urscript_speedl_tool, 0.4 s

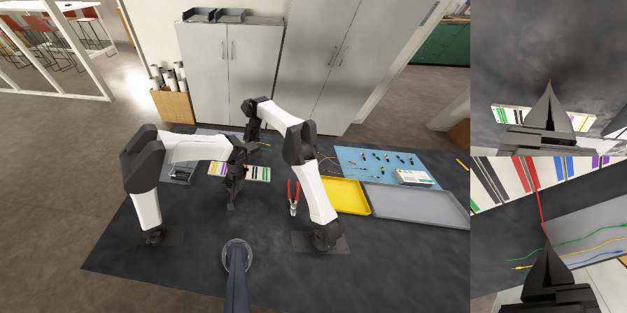R 68 592 552, -7 99 13, -97 -10 24, 0. L -4 592 291, 5 100 2, -97 4 24, 0. Camera 641, 0 76 65, 100 0 0

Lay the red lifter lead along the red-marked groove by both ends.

speedl(in_tool([0.013, 0.008, 0.026, -0.02, 0.02, -0.24]), a=5) # right
rq_move(255) # right
speedl(in_tool([0.009, -0.061, 0.039, 0.00, -0.02, -0.25]), a=5) # left
rq_move(255) # left
